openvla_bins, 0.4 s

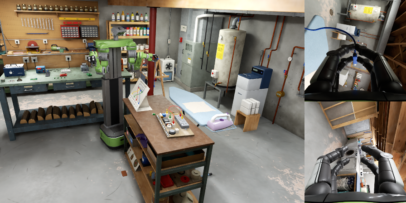R -581 -372 2159, 18 49 -85, -16 -84 -51, 30, tips 18 -23 147, 18 23 147, -18 23 147, -18 -23 147. L 52 -531 2756, 74 2 67, 15 -98 -13, 0, tips 19 4 146, 18 -6 146, -18 -10 146, -18 11 146. Base. Camera 1091, 4 -92 -39

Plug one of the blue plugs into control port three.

128 128 128 128 128 128 61 128 128 128 128 128 128 128 128 128 128 128 128 110 63 147 204 60 127 0 128 128 128 128 128 128 128 128 128 128 128 128 128 128 128
